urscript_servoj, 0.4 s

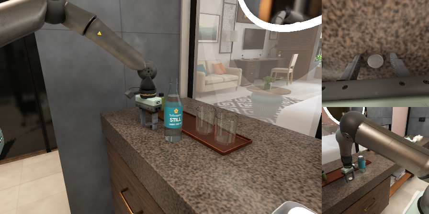R joints -35 59 -40 87 45 51 -35, 619 95 13, 0 0 -100, -24 97 0, 60. Torso joints 521. Camera 286 -545 318, 50 81 -30, 85 -53 -1
servoj([-0.6070, 1.0267, -0.6932, 1.5215, 0.7848, 0.8909, -0.6030])
rq_move(115)
set_torso([0.521])

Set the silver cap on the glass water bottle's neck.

servoj([-0.6068, 1.0258, -0.6931, 1.5215, 0.7841, 0.8915, -0.6026])
rq_move(255)
